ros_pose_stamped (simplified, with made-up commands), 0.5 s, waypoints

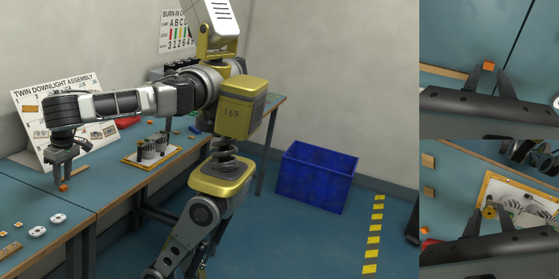R 307 -233 99, 1 0 -100, -52 85 0, 34. L 402 278 43, 0 0 -100, -3 100 0, 34. Base. Camera -421 1150 713, 33 -86 -38, -90 -41 13
right_pose: {position: {x: 0.3074, y: -0.2330, z: 0.0993}, orientation: {x: -0.272, y: 0.962, z: -0.001, w: 0.002}}
right_gripper: {position: 0.0338}
left_pose: {position: {x: 0.4016, y: 0.2785, z: 0.0429}, orientation: {x: -0.017, y: 1.000, z: 0.000, w: 0.002}}
left_gripper: {position: 0.0345}
base: {forward: 0.0000, left: 0.0000, turn_left: 0.000}

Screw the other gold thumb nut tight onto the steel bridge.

right_pose: {position: {x: 0.3073, y: -0.2326, z: 0.0992}, orientation: {x: -0.418, y: 0.908, z: 0.000, w: 0.002}}
right_gripper: {position: 0.0000}
left_pose: {position: {x: 0.4014, y: 0.2786, z: 0.0425}, orientation: {x: -0.017, y: 1.000, z: 0.000, w: 0.002}}
base: {forward: -0.0001, left: 0.0001, turn_left: 0.000}
